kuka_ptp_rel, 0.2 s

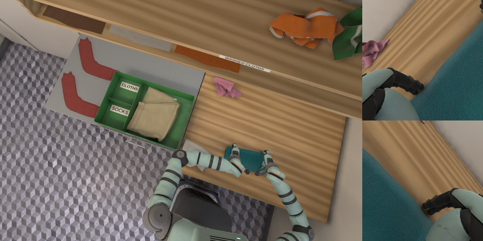R joints 44 55 -38 109 64 -85 69, 537 -222 798, -6 -1 -100, 99 15 -6, 81, tips 13 -11 103, 18 89 104, 3 90 106. L joints 73 18 -67 91 67 -114 126, 508 -49 797, -6 -1 -100, -99 -13 6, 81, tips 13 11 103, 18 -87 105, 3 -89 106. Torso joints 191. Base. Camera 336 216 2073, 19 8 -98, 36 -93 0

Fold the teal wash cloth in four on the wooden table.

R: PTP_REL {A1 -0.27, A2 -0.28, A3 -0.18, A4 -0.43, A5 -0.62, A6 0.59, A7 -0.33}
L: PTP_REL {A1 -0.36, A2 -0.04, A3 -0.28, A4 -0.19, A5 -0.63, A6 0.56, A7 -0.20}
